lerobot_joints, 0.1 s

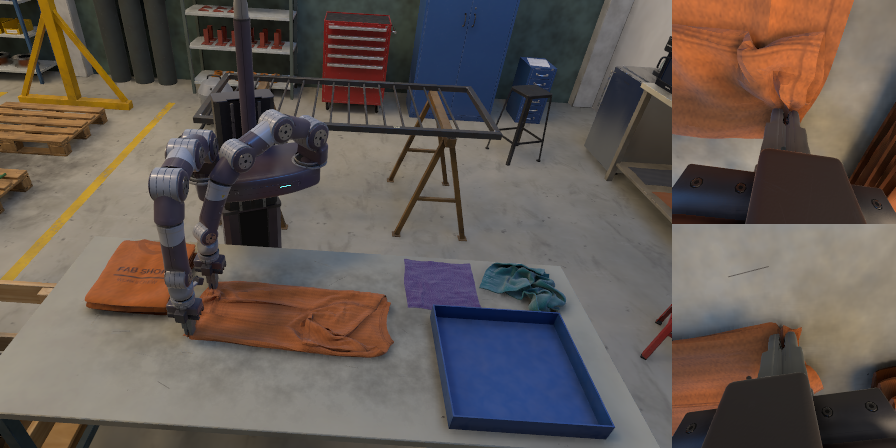R joints 21 73 6 95 2 6 4, 413 -322 838, 0 0 -100, -45 -89 0, 4. L joints -68 67 31 58 -1 24 42, 230 -221 837, 1 0 -100, -46 -89 -1, 4. Torso joints 863. Base. Camera 1447 -292 1952, -75 32 -58, 36 93 5
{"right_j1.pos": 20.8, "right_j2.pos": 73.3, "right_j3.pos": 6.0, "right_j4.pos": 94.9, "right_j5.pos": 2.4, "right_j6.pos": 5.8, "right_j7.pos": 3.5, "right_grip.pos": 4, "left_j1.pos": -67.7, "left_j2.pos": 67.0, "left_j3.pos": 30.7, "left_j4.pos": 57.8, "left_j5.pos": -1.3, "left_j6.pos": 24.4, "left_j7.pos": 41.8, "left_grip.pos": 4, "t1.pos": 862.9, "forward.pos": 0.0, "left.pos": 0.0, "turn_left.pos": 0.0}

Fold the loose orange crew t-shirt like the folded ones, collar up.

{"right_j1.pos": 19.7, "right_j2.pos": 71.0, "right_j3.pos": 6.0, "right_j4.pos": 96.7, "right_j5.pos": 1.3, "right_j6.pos": 6.3, "right_j7.pos": 5.7, "right_grip.pos": 0, "left_j1.pos": -67.1, "left_j2.pos": 63.7, "left_j3.pos": 32.0, "left_j4.pos": 60.6, "left_j5.pos": -0.6, "left_j6.pos": 23.6, "left_j7.pos": 40.5, "left_grip.pos": 6, "t1.pos": 862.6, "forward.pos": 0.0, "left.pos": 0.2, "turn_left.pos": 0.0}
